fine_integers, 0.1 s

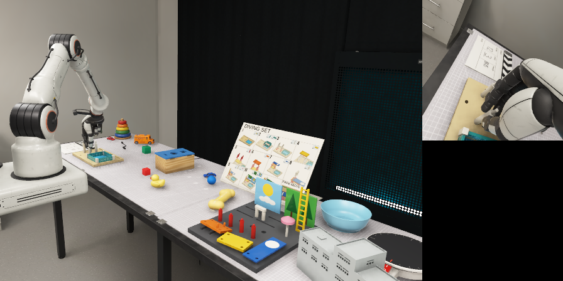R 484 555 82, -1 2 -100, 18 98 2, 3, tips 20 53 176, 34 78 178, 9 78 178, -15 60 83, -31 58 75. Base. Camera -280 -1204 587, 67 70 -25, 73 -68 3
48427,55531,8202,-2773,-31225,-274,331,2030,5334,17641,3364,7809,17800,878,7782,17810,-1459,6009,8273,-3088,5820,7529,0,0,0

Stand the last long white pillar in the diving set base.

48390,55543,7883,-2771,-31227,-273,0,2007,5912,17467,3272,7424,17662,883,7557,17703,-1481,6038,8228,-3042,5817,7532,0,4,1
